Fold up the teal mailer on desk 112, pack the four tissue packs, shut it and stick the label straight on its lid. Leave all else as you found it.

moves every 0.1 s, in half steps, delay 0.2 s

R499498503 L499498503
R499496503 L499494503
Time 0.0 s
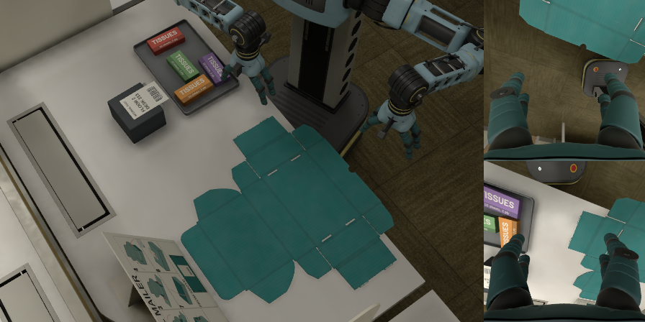C561 R498850505500600500581500441112t519434631i519566631m481566631r481434631e447804562 L586847463500600500419500559112t519566631i519434631m481434631r481566631e641819508

R499486503e502488499 L499486503e499486498
R499472503e502474499 L499472503e500472500
R499458503e502460499 L499456503e500460500
R500446504e502452499 L500444504e498452497
R499442503e502448499 L500442504e498450497
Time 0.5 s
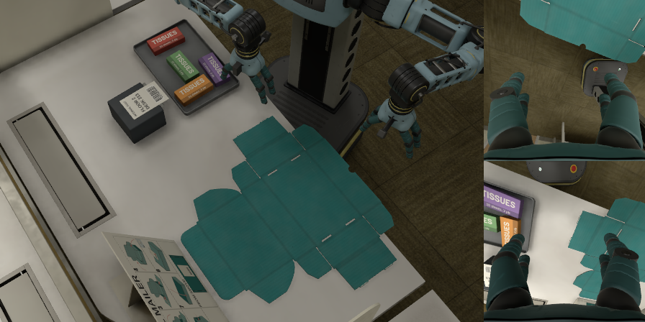C561 R498848505500600500581500441112t519434631i519566631m481566631r481434631e448802562 L586845463500600501419500559112t519566631i519434631m481434631r481566631e641817508

R499442503e502448499 L499442503e498448497
R499446503e502448499 L499444503e499448498
R501450502e502450499 L499450503e500448500
R501450502e502450499 L499450503e500448500
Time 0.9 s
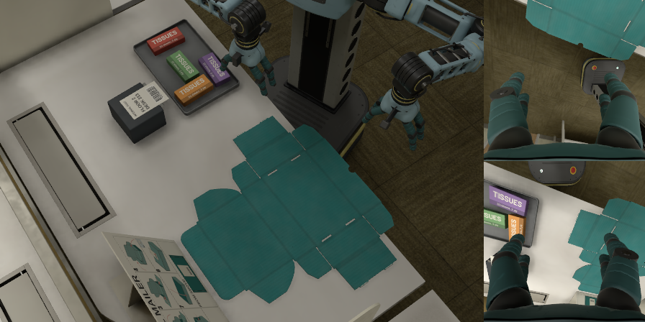C561 R498838505500600500581500441112t519434631i519566631m481566631r481434631e448793562 L586835463500600501419500559112t519566631i519434631m481434631r481566631e641809508

R499450503e502452499 L499450503e500448500
R499452503e502454499 L499450503e499452498
R499454503e502456499 L499454503e499456498
R499456503e502458499 L499456503e499458498
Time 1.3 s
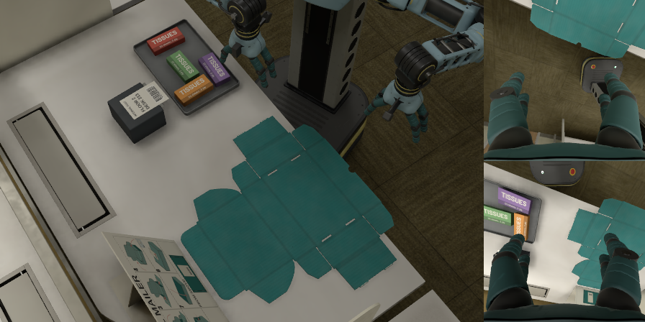C561 R498829505500600500581500441112t519434631i519566631m481566631r481434631e448784562 L586826463500600501419500559112t519566631i519434631m481434631r481566631e641800508

R500458504e502460499 L501458502e500458500
R500460504e502462499 L499460503e500460500
R499462503e501464497 L499460503e499462498
R499456503e501458497 L499456503e499456498
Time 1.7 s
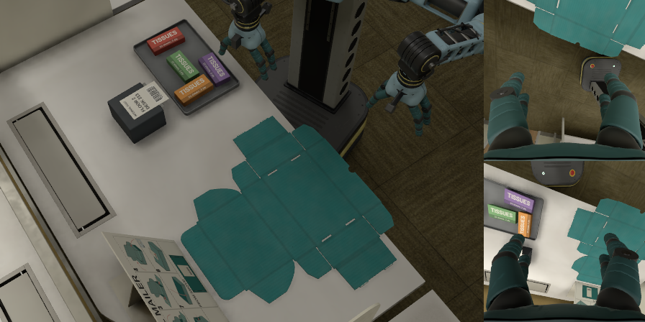C561 R498822505500600500581500441112t519434631i519566631m481566631r481434631e448777562 L586819463500600501419500559112t519566631i519434631m481434631r481566631e641792508

R499452503e501450497 L499452503e500450500
R500454504e500448500 L500454504e502446503
R500466504e500460500 L500464504e502456503
hold
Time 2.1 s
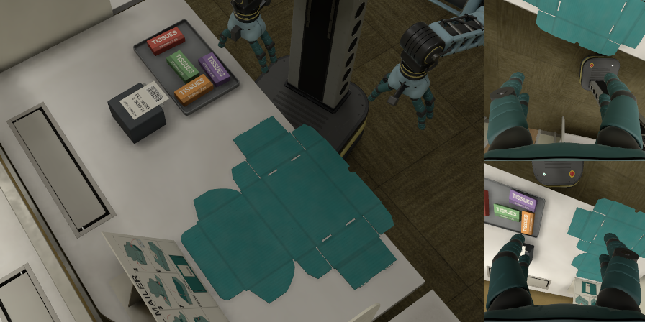C561 R498814505500600500581500441112t519434631i519566631m481566631r481434631e448769562 L586811463500600501419500559112t519566631i519434631m481434631r481566631e641784508

hold
hold
hold
hold
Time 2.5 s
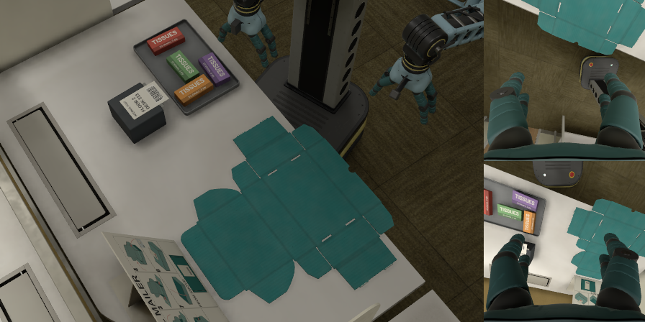C561 R498810505500600500581500441112t519434631i519566631m481566631r481434631e448764562 L586807463500600501419500559112t519566631i519434631m481434631r481566631e641779508

hold
L499498503500502500500
R499498503 L503504501500506500500
L504512500501512502500
L508520498502518503500e501514506
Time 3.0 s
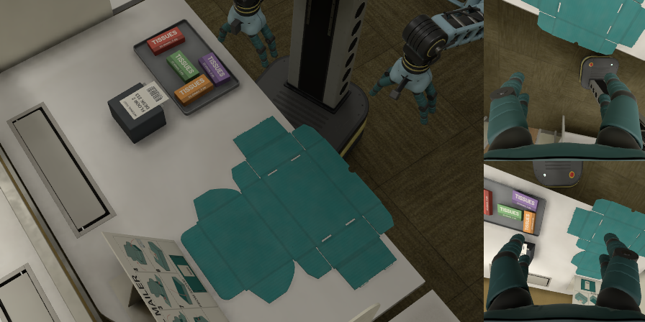C561 R498810505500600500581500441112t519434631i519566631m481566631r481434631e448764562 L586807463500600501419500559112t519566631i519434631m481434631r481566631e641779508

L510530497503528505500e501522506
L509540495504536507500e502530508
L505552497505546509500e500536507
L498562497506554510500e496546505
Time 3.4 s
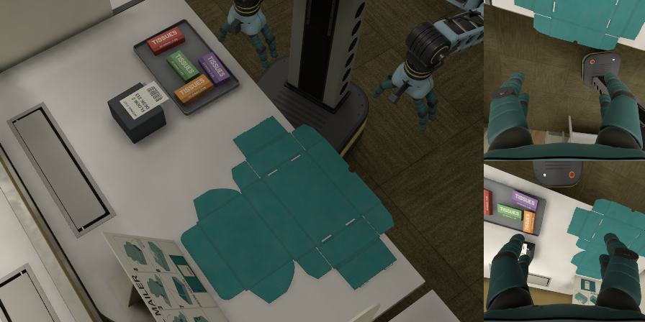C561 R498810505500600500581500441112t519434631i519566631m481566631r481434631e448764562 L587811462498600502428497569112t519566631i519434631m481434631r481566631e642781509

L489572497506564515500e490554503
L475580500505572518500e483560498
L459586505505582520500e476564495
L439590510501592522500e468566488
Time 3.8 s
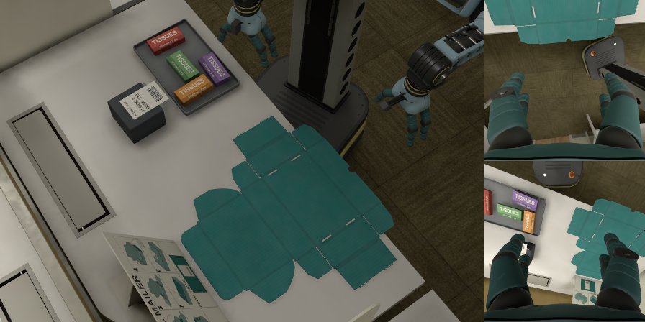C561 R498810505500600500581500441112t519434631i519566631m481566631r481434631e448764562 L587823461492599508455489589112t519566631i519434631m481434631r481566631e641789510

L418590514499602526500e457568481
L400588518495610528500e445566472
L384580523491618528500e437560467
L371570528488624528500
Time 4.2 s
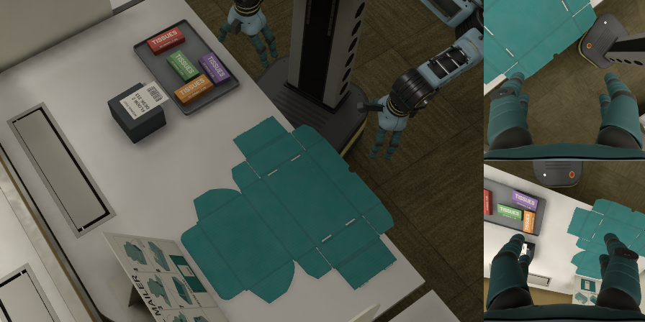C561 R498810505500600500581500441112t519434631i519566631m481566631r481434631e447764562 L578837462486598515503485599112t519566631i519434631m481434631r481566631e636800509

L364558532483628526500
L361546535482628524500e418530453
L364536536478628522500e417516451
L376526536475626517500e417502451
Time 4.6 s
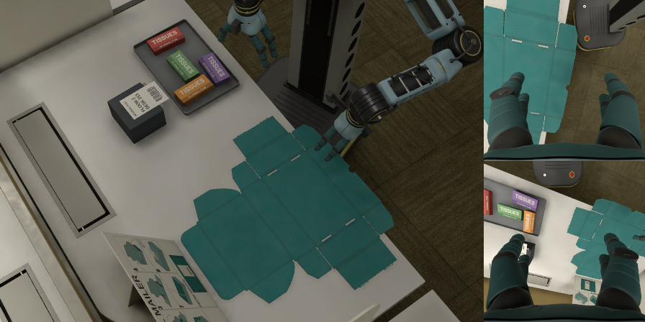C561 R498810505500600500581500441112t519434631i519566631m481566631r481434631e448764562 L553851466485597521577498564112t519566631i519434631m481434631r481566631e624810502

L388520534475620512500e420492453
L404514529474612508500e425484458
L419510523474602503500e432478461
L434506517475592500500e440476467
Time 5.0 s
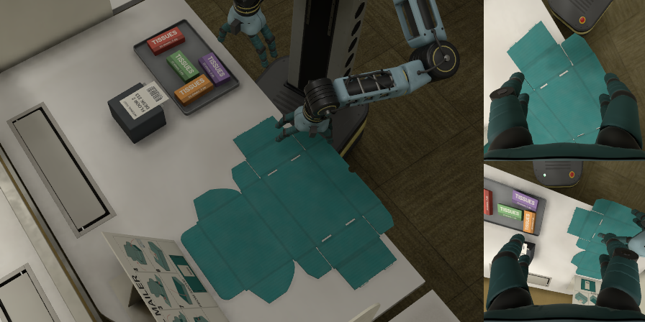C561 R498810505500600500581500441112t519434631i519566631m481566631r481434631e448764562 L532856472491598517599511493112t519566631i519434631m481434631r481566631e609811493

L447504512478580499500e448476474
L461502508482564497500e456478479
L473500506485550495500e468480484
L481498504489534497500e478486490
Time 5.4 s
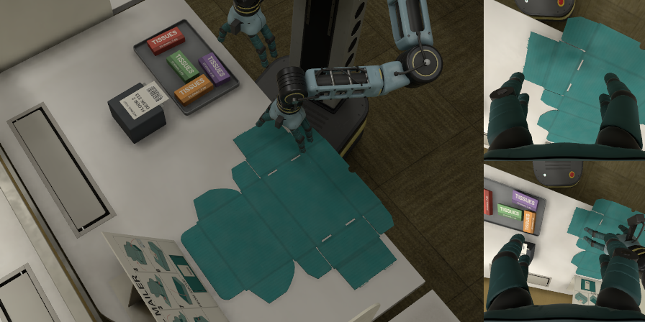C561 R498810505500600500581500441112t519434631i519566631m481566631r481434631e448764562 L522858474497600507583507445112t519566631i519434631m481434631r481566631e598807487

L490498503493520500500e487492494
hold
hold
hold
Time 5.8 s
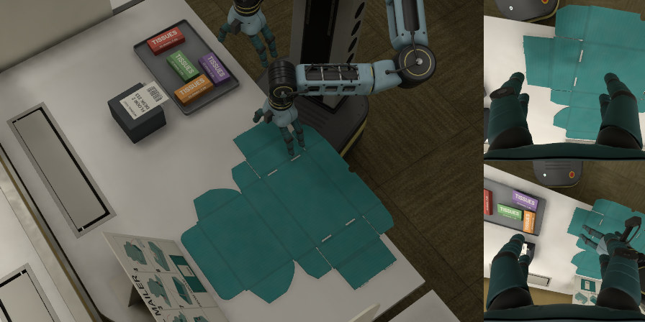C561 R498810505500600500581500441112t519434631i519566631m481566631r481434631e448764562 L518858474500600500567500426112t519566631i519434631m481434631r481566631e594804485

hold
hold
hold
L500498504
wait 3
R486538512500504500500 L504518495
R472576520500508500500 L507538489
R463606528500510500500 L502560496501500497500
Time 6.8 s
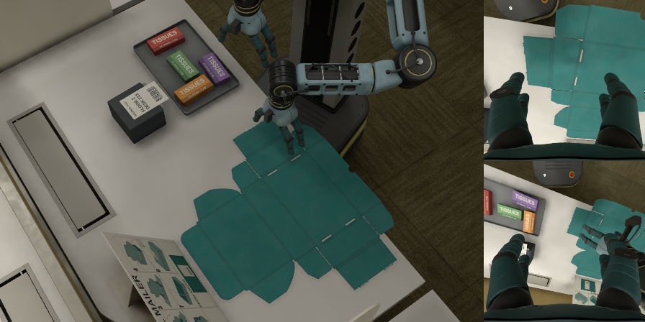C561 R498810505500600500581500441112t519434631i519566631m481566631r481434631e448764562 L518858474500600500567500425112t519566631i519434631m481434631r481566631e594804485

R460612530500512500500 L494568510
R461612532500512500500 L493550516
R462612531500512500500e470544529 L497526511
R464612530498510501500
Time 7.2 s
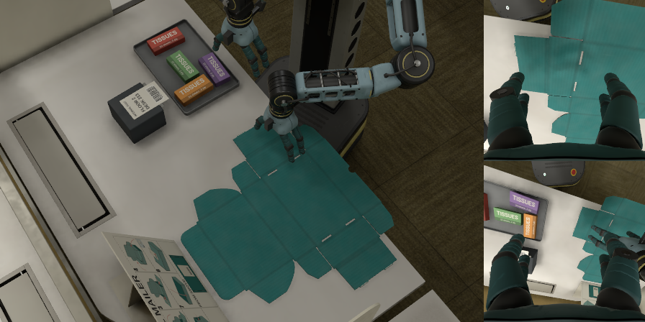C561 R494823508500600500578500438112t519434631i519566631m481566631r481434631e442772566 L518865473500600501567500425112t519566631i519434631m481434631r481566631e593807486

R464612530498510501500
R461612529500512500500 L499498503
R461612529500512500500
R461612529500512500500
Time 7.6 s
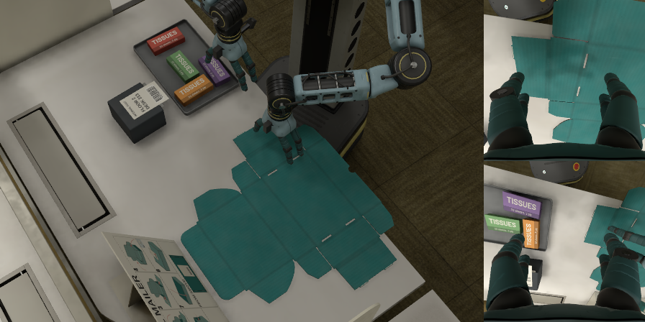C561 R487843513500600500574500432112t519434631i519566631m481566631r481434631e437780571 L518870475501600500567500425112t519566631i519434631m481434631r481566631e593809487

R463606528497510499500
R475574521 L501498502
R486536512498504501500
hold
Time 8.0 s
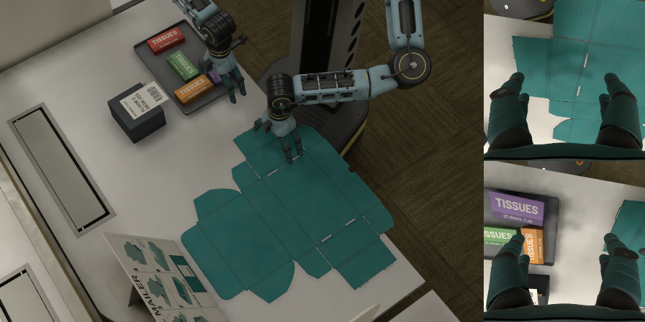C561 R480863517500600500569500427112t519434631i519566631m481566631r481434631e434789576 L518870475501600500567500425112t519566631i519434631m481434631r481566631e593809487

hold
R501498502
hold
hold
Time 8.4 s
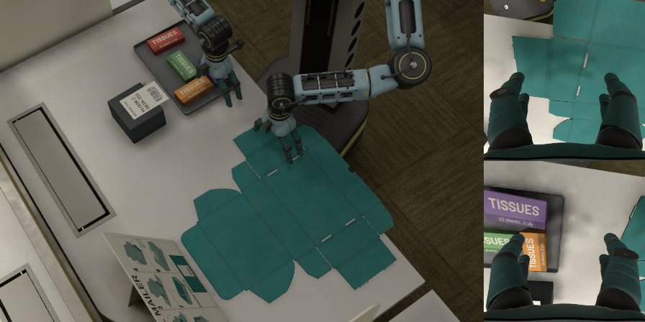C561 R477870519500600500567500426112t519434631i519566631m481566631r481434631e434791578 L518870475501600500567500425112t519566631i519434631m481434631r481566631e593809487

hold
R502496503
hold
hold
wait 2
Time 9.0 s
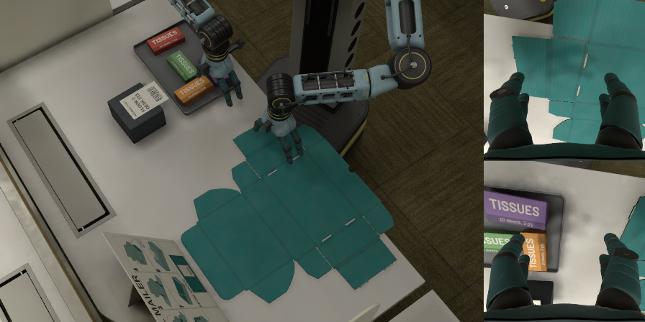C561 R478870519500600500567500426112t519434631i519566631m481566631r481434631e434791578 L518870475501600500567500425112t519566631i519434631m481434631r481566631e593809487

B501505499
B503515497
R502500499 B505526494
B507536492
B508544491
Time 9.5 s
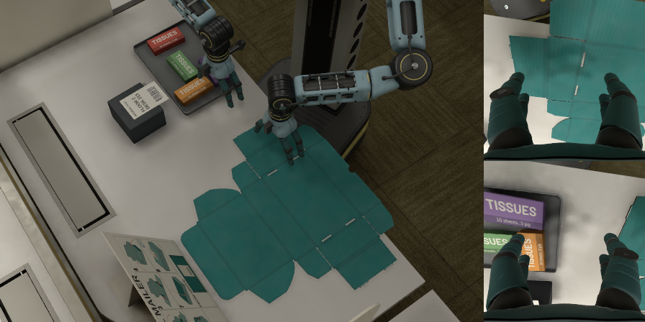C561 R478870519500600499566499425112t519434631i519566631m481566631r481434631e435791576 L518870474501600500566499425112t519566631i519434631m481434631r481566631e594809485

B510551489
B511557488
B512561487
B512562486
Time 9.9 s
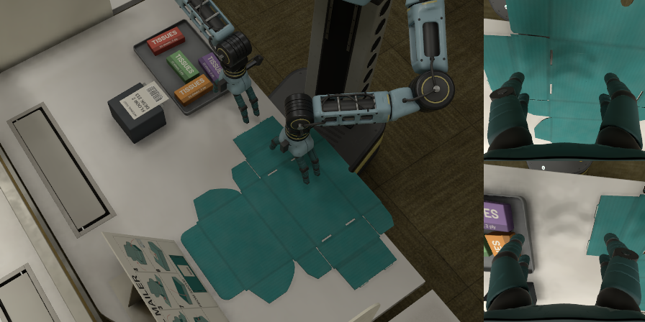C561 R491870504500600500564500423112t519434631i519566631m481566631r481434631e448791566 L530870458501600500564500423112t519566631i519434631m481434631r481566631e604809470

B512562486
B512560487
B511556488
B510550489
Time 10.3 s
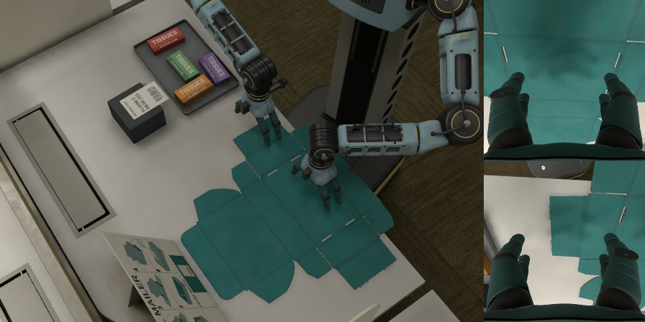C561 R506870486500600500561500421112t519434631i519566631m481566631r481434631e465791550 L543870438501600500561500421112t519566631i519434631m481434631r481566631e617809448

B508543491
B507534493
B505525495
B503514497
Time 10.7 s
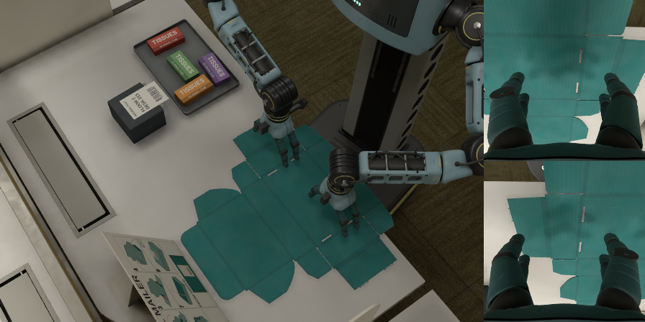C561 R517870472499600500558500419112t519434631i519566631m481566631r481434631e479791536 L552870423501600501558500419112t519566631i519434631m481434631r481566631e627809429

hold
hold
R509520495 L508518493 B500500500
R520544482 L519542480498500501500
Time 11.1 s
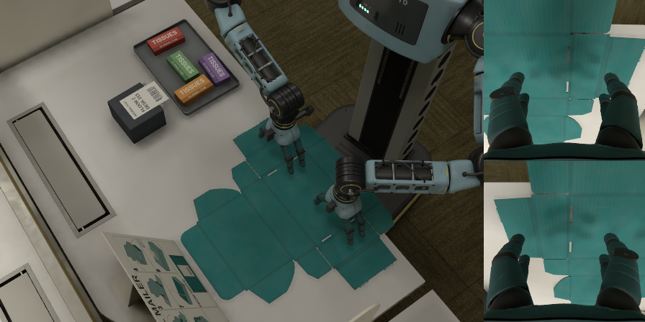C561 R520870468500600500558500418112t519434631i519566631m481566631r481434631e483791531 L554870419501600500558500418112t519566631i519434631m481434631r481566631e630809423

R520564479 L519562477
R513568486 L513566486
R503562498499500498500 L503558498
R500550504 L499548505
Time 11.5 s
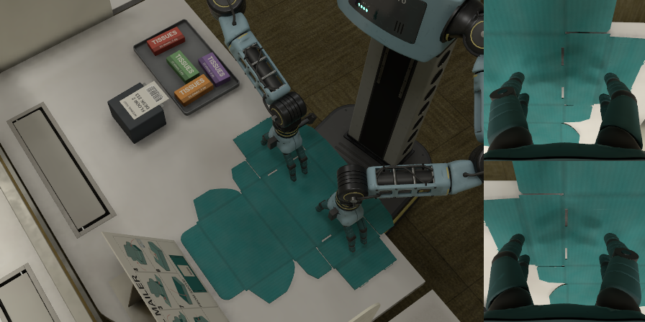C561 R522876466500600500558500418112t519434631i519566631m481566631r481434631e486795528 L556876417501600500558500418112t519566631i519434631m481434631r481566631e631810423

R495530512 L495530512
R492512518 L492514518
R486508529 L488508528
R482508533 L483506535
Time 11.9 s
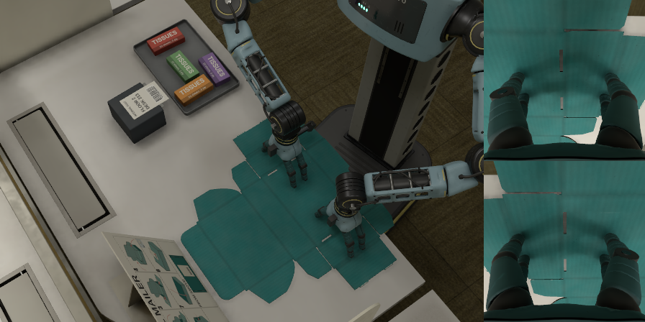C561 R522885466500600500558500418112t519434631i519566631m481566631r481434631e488800527 L556885417500600500558500418112t519567631i519434631m481434631r481567631e630813425

R481508536 L483506535
R484508532 L486506531t500498501r500498501
R488508523i500498501m500498501 L490506522
hold
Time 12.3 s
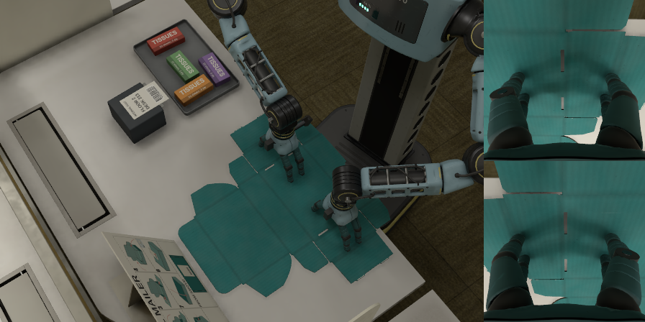C561 R520885470500600500558500418112t519434631i519567631m481567631r481434631e486799531 L554885421500600500558500418112t519567631i519434631m481434631r481567631e629814426

Lt500497501r500497501
Li500499500
Ri500497501m500497501r500499500
R497504506t500506500i500492501m500492501r500506500e497494499 L499502505t500497501r500497501
R497484506t500512500i500486501m500487501r500512500 L499484505m500499500
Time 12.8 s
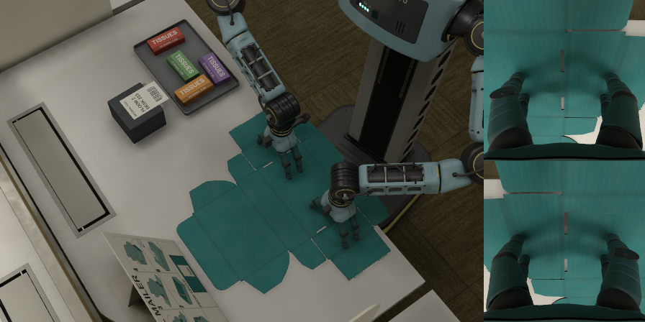C561 R519885472500600500558500418112t519434631i519567631m481567631r481434631e484799533 L553885423500600500558500418112t519567631i519434631m481434631r481567631e628814426

R493462504496502498500t500512500m500487500 L491464505498500501500t500497501r500497501
R473444501477510492500t500512500i500488500m500488500r500512500 L455458505488500516500
R451440498457518485500t500504500i500491500m500491500r500504500 L414464507477500532500t500501500r500501500
R430452490441524478500t500505500i500497500m500495500r500504500 L385474508469500543500m500501500
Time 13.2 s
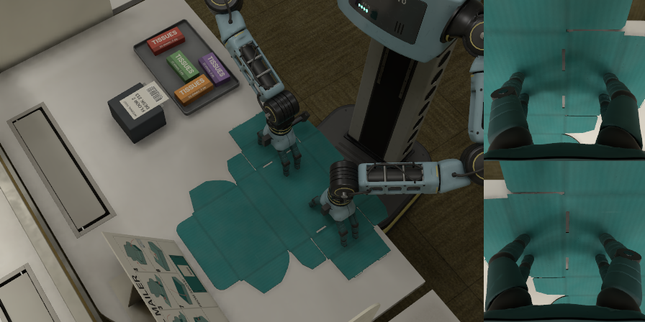C561 R518883472500600500557499418096t519445631i519557632m481557632r481443631e483797534 L552883423500600500558500418112t519564632i519434631m481433631r481565631e628814426

R416466479436526477500t500501500i500501500m500500499r500501500 L371480509467500547500
R409476469435528475500t500511501i500486501m500486501r500516501 L370488505466500549500
R407478463433528476500t500501500i500498500m500498500r500503500 L369498504466500549500t500501500
R407480463433528476500t500507500i500491500m500489500r500510500 L371502500465500552500
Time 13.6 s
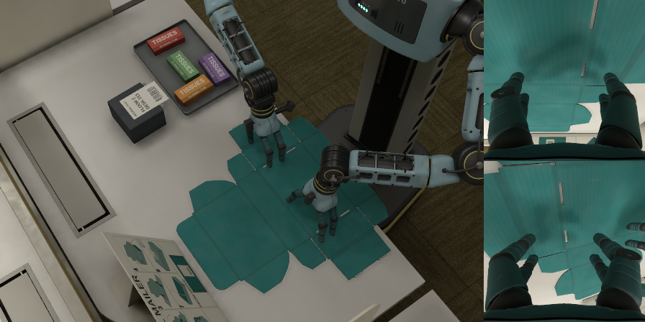C561 R508874470509595470545469416084t519451631i519550632m481550631r481449631e476794552 L535878423479597485558499418112t519565631i519433631m481434631r481566631e622816427

R411482465435526479500t500496499i500504499m500504499r500496499e505510553 L374502498464500550500
R424484472446524482500 L395502498469502543500
R443488477457518485500 L418500498476502534500
R460492479465514488500e491468473 L436502497480500530500
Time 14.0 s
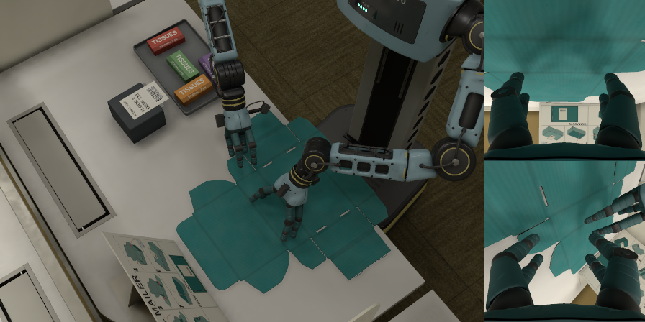C561 R492870462514574435525433430071t519456631i519543632m481542631r481457632e476796567 L511878423453582466558500419112t519567631i519433631m481434631r481566631e612820433

R458492483467514491500m500502500e486452451 L441500497483500526500
R451504482467516491500e491462443 L455502498486500520500
R449522483468516488500
R464528486473512490500 L494500501
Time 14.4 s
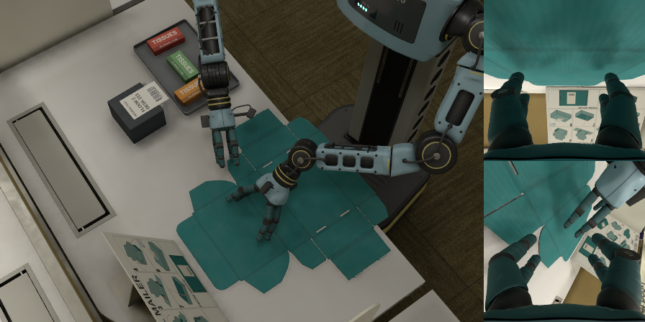C561 R483868458512555418512417446079t519452631i519547631m481547631r481453631e475792565 L497877422439566457558500419112t519567631i519433631m481434631r481566631e605823439

R483520491
hold
hold
R503498501
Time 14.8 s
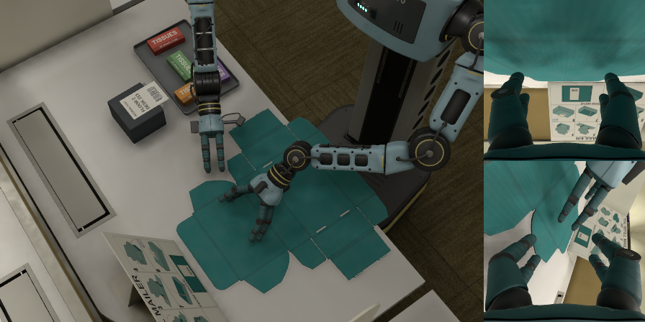C561 R476871455509542410504409459080t519452631i519548631m481548631r481453631e476793558 L494878422436562454558499418112t519567631i519433631m481434631r481566631e603824441

hold
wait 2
R504500500 L503498498
hold
hold
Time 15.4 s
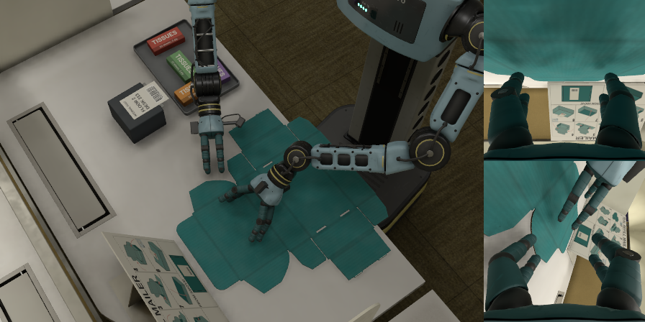C561 R476872455508540409503409460080t519452631i519548631m481548631r481453631e476794557 L494878422436562454558499418112t519567631i519433631m481434631r481566631e603824441

hold
R503498501 L503502501
L504512500
R503500498 L506524499499502503500
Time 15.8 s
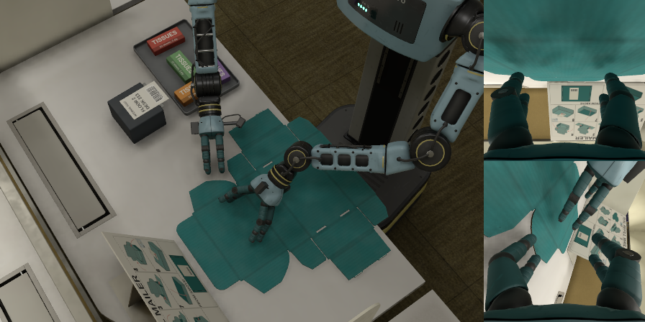C561 R476872455508541409503409460080t519452631i519548631m481548631r481453631e476794557 L494877421436562454558499418112t519567631i519433631m481434631r481566631e603824441

R503514494 L506534499
R505528488 L506534499
R504526484 L504524500
R503514482 Li500501500
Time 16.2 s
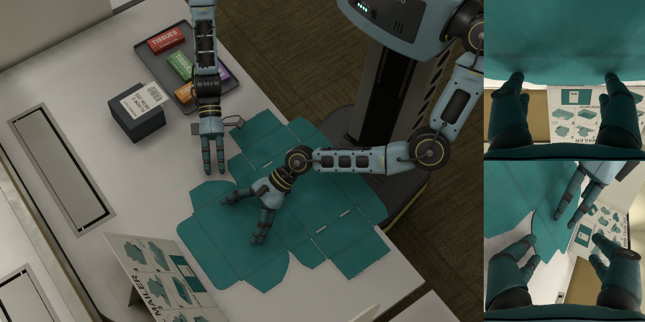C561 R476873454508540409503409460080t519452631i519548631m481548631r481453631e476794557 L494882421435561455557500418112t518567631i519433631m481434631r481566631e603825442

R502506476 Lt501499500
R501502474r500499500
R501496478r500498500 Lt503498500
R501490481t500498500
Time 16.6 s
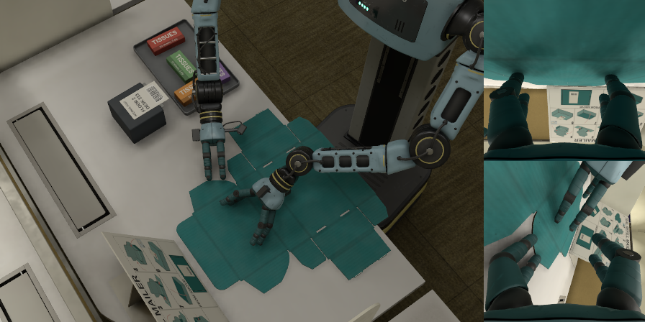C561 R477876451508541409503409459078t519454631i519548631m481548631r481454631e477797552 L494882421434560455558501418112t517567631i519433631m481434631r481566631e603825443

R503482485r500499501
R503476485 Lt503497501
R504470486r500503501 Lt504496501
R506468487496498500500r500508502 Li500501501
